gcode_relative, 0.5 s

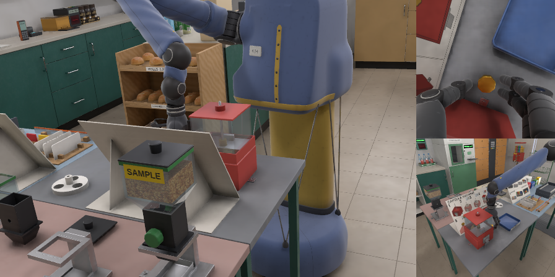R 733 11 37, 0 -1 -100, -85 -52 0, 54, tips 0 -39 176, 15 38 177, -15 37 177. Base. Camera 1725 965 654, -71 -60 -36, -61 78 -9

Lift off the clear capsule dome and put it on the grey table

G91 G1 X-0.9 Y-0.1 Z61.9 A5.2 B-14.0 C4.2 S59.3
M100 (index) 0.0 -0.8 1.1
